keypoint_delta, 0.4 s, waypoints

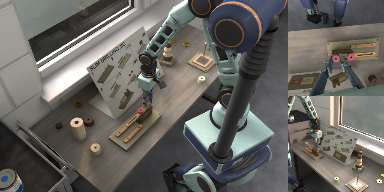R 21 1025 914, 0 100 0, -48 0 -88, 26. Base. Camera 1135, 0 73 68, 100 0 0

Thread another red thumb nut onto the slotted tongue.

R500505500516500468488500536
